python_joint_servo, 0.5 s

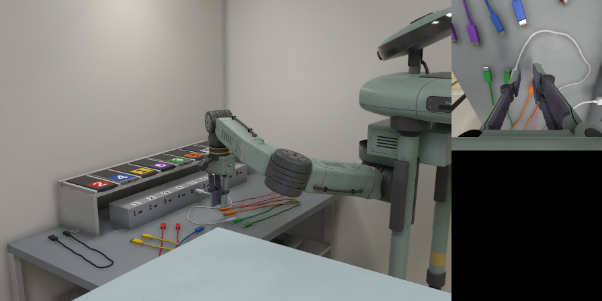R joints -84 103 76 106 -106 -99 68, 633 231 65, 0 0 -100, 100 -3 0, 21. Torso joints 588. Base. Camera -376 1259 570, 67 -70 -23, -73 -69 -2
arm.servo_j([-1.469, 1.790, 1.333, 1.843, -1.846, -1.733, 1.181])
arm.gripper.move(0.021)
torso.move(0.588)
base.move(0.000, 0.000, 0.000)

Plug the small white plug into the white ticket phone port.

arm.servo_j([-1.533, 1.782, 1.336, 1.917, -1.855, -1.711, 1.477])
